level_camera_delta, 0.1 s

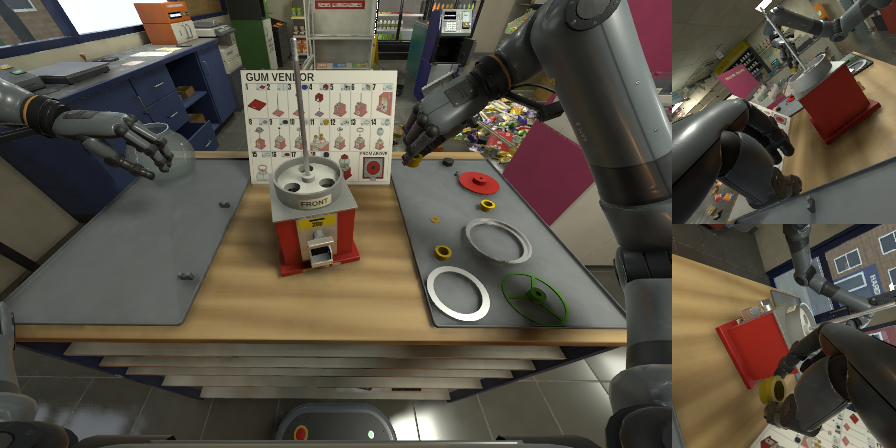R 150 217 400, -28 90 35, -87 -8 -49, 15, tips 18 23 123, 25 66 125, 6 45 64, -14 43 56. L -363 244 391, 40 91 8, -89 41 -19, 23, tips 17 -27 124, 25 -66 124, 6 -67 124, -13 -40 66. Base. Head 0 46. Camera 410, 0 72 70, 100 0 0

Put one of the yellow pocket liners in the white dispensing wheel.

R466486473499482500485t502511498i499490497m500500500r500500500 L500500500500500500501i500500500r500500500 B500500500
